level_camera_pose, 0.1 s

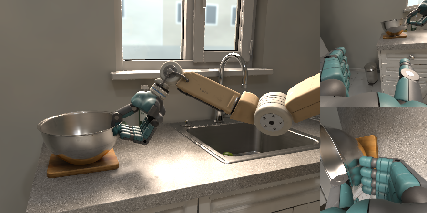R -115 284 806, -58 81 -9, 79 59 15, 0, tips 0 -38 181, 43 -22 152, 14 -22 152, -14 -22 152, -43 -22 152. L -203 350 298, -51 7 86, 86 11 51, 156, tips 0 97 180, 43 -93 183, 14 -93 183, -14 -93 183, -43 -93 183. Camera 364, 0 21 98, 100 0 0
R471571452442581491579559515000t500500500i500500500m500500500r500500500l500500500 L449587324449507586586511551156t500500500i500500500m500500500r500500500l500500500

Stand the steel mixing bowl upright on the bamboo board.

R471573451440580491578560515001t500521494i500495495m500495495r500495495l500495495 L449587324449507586586511550156
